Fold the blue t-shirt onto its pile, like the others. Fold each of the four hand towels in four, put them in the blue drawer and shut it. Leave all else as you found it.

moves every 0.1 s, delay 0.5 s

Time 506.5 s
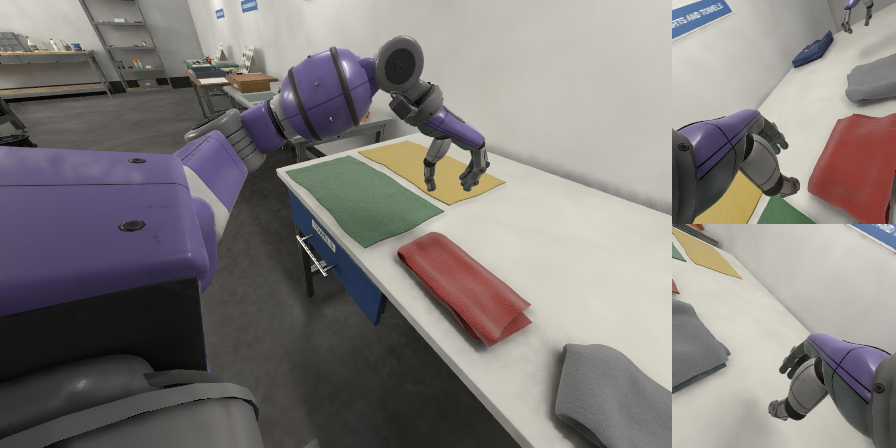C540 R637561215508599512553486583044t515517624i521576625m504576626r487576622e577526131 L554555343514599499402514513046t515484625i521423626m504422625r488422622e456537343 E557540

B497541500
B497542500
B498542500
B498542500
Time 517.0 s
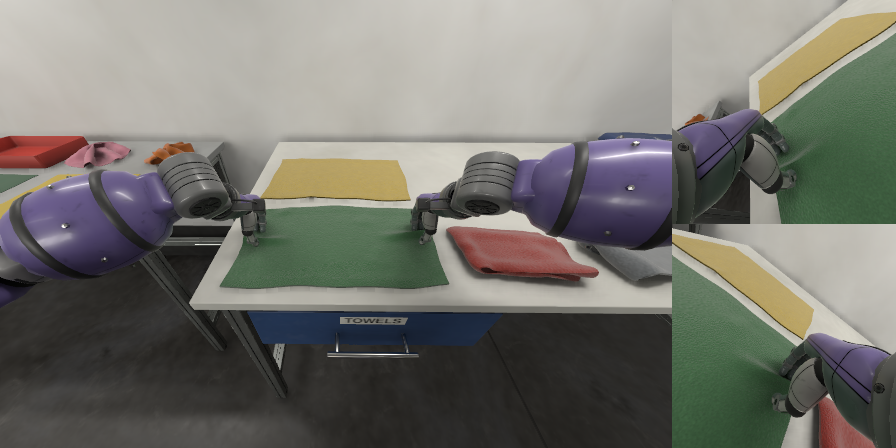C540 R550589346500600502499498600028t516529622i521571624m504574624r488573622e607525273 L455589345500600502501502400029t516472623i521429625m504426624r488428622e396550273 E500540

Rt500503500m500496500r500497500 Lt500496499
Rt500506499i500495499m500496500r500497500 Lt500492498i500506499m500504500r500503500
Rt500505499i500495499m500496500r500497500 Lt500492498i500506499m500504500
Rt500506498i500495499r500497500 Lt500492498i500506499m500505499r500503500
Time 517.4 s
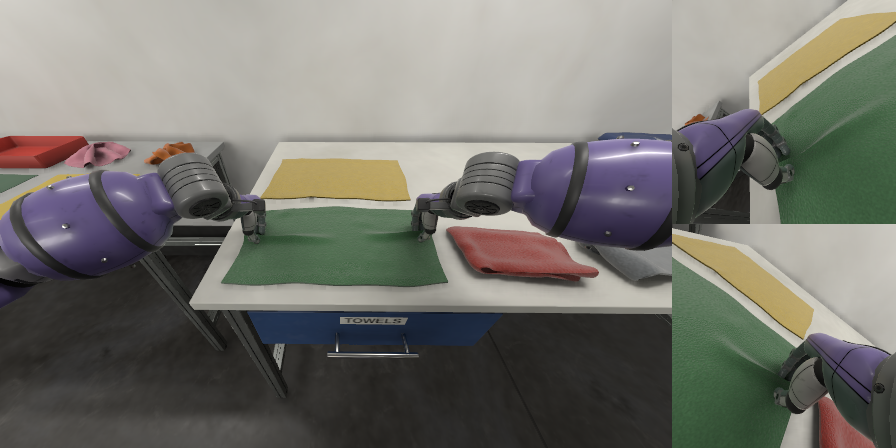C540 R550589346500600502499498600015t516537621i521564624m504568624r488566622e607525273 L455589345500600502501502400017t516465622i521436624m504432624r488434622e396550273 E500540

Rt500505498i500495499m500497499r500497500 L500501500t500492498i499505499m500505499
Rt500506498m500497499r500497500 Lt501491497i499506498m500505499r500503500
Ri499495499m500497500 Lr500503500
Lt501491497i500506498m500504499
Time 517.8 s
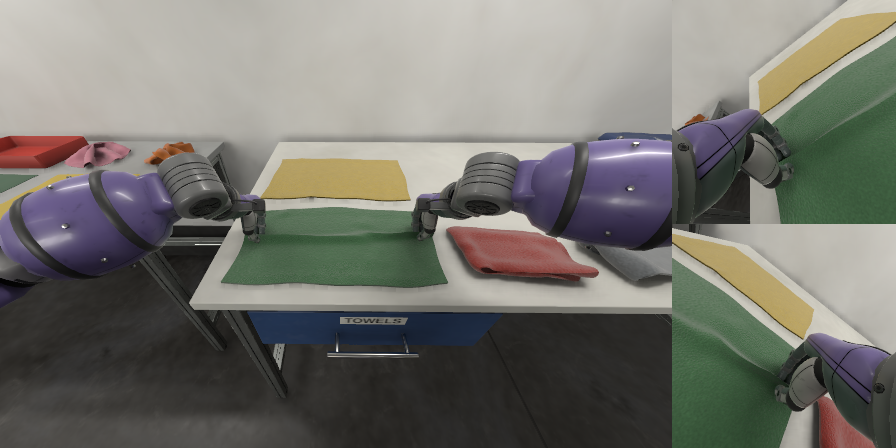C540 R550589346500600502499498600006t516541621i521560623m504563624r488562622e607525273 L455589345500600502501502400010t516462622i521439624m504435625r488438622e396550273 E500540

Ri500494499r500499500
Rt501507498m500497500r500498500
Ri500494498m500497499 Li500506498r500501500
Rt501509497i499493498
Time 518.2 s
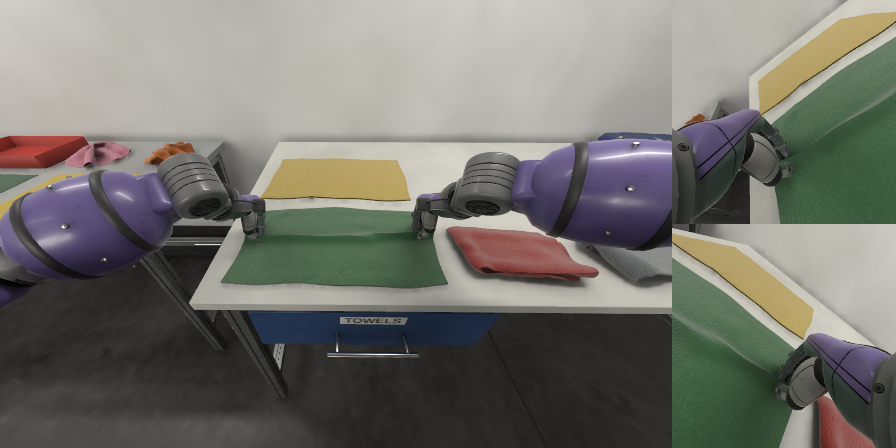C540 R550589346500600502499498600003t516542621i521559624m504560623r488559622e607525273 L455589345500600502501502400006t516461622i520441624m504439624r488441622e396550273 E500540

Rm500497499r500499500 Lt501490496i500507498
hold
Rr500499500
Lm500503499
Rt501510497i500492498
Rr500499500
Rm500497499 Lr500501500
Rt501511496i500491497m500496499r500498500
R501497500 L500498501
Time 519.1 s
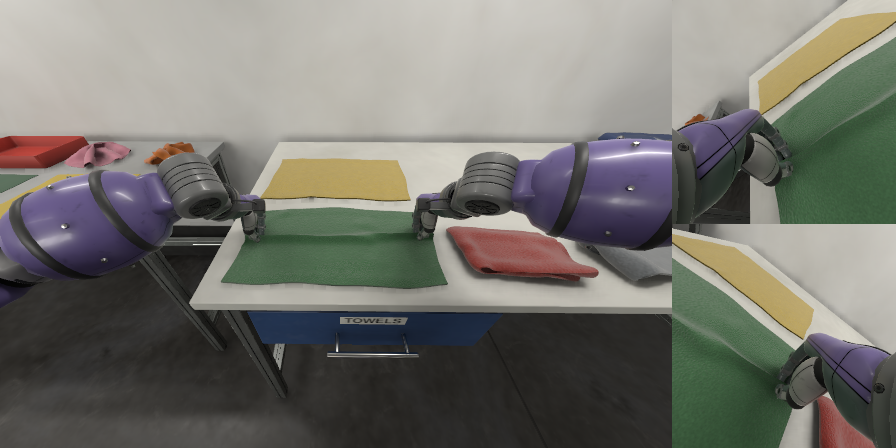C540 R550589346500600502499498600002t516541622i521558625m504558624r488556622e607525273 L455589345500600502501502400005t516461622i521442624m504440624r488443622e396550273 E500540

R501491501 L499491502
R500485501501500500500 L499485502m500503500
R500482501501501500500 L500483502501501500500
R501483500e501490498 L500483502
R501483500 L500483502t501489497i499506498r500501500
R500483500501500500500m501496499 L499483502
R500484500 L499483502501500500500i499507498
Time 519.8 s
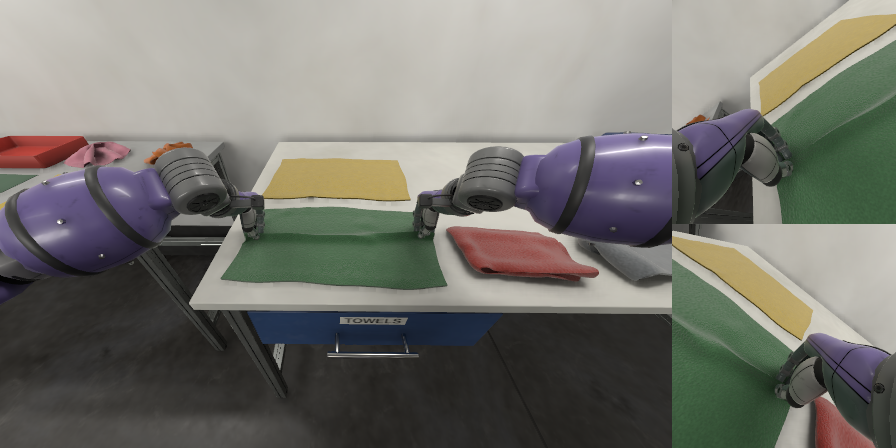C541 R550587346500600502499498600001t516541623i521558625m504557624r488554622e607525272 L455587345500600502501502400003t516460622i521443624m504441624r488444622e396550273 E500540

R501482503501500500500 L500482504t501489496i500508498m501503499r500501500
R501481507501501500500t500512496r500499500 L500482507501501500500t501489496
R501482510502500500500 L499481510502500500500r500501500
R500481512502500500500 L498481511502500500500t501488496m500504499
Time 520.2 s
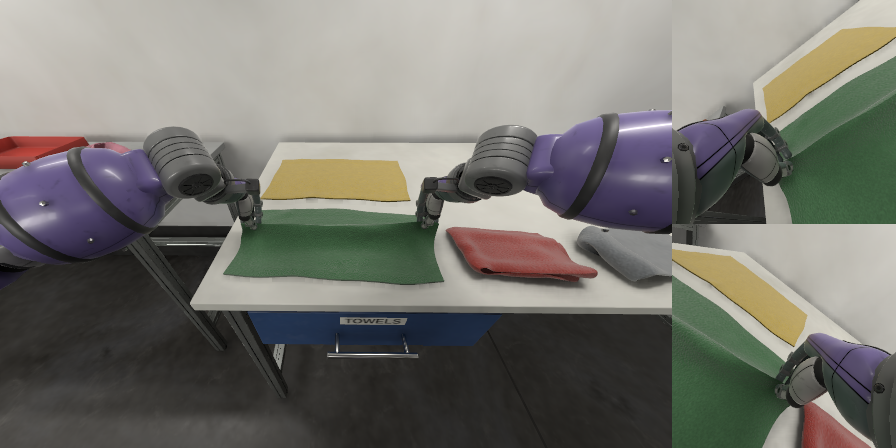C540 R550579346500600503500497600001t516541623i521558625m504557625r488554622e608521271 L455579347500600503500503400003t516460622i521442624m504442625r488445622e397547274 E500540

R501481511502500500500i499490496m500496498 L499481511502500500500i499509497r500501500
R501482511502500500500t500512495e496489501 L499482511502500500500
R501481511502500500500e495490502 L499481511502500501500i499510497r500502500e504490506
R501481511502500500500 L499481511502500500500t501487495m500504498e504488506
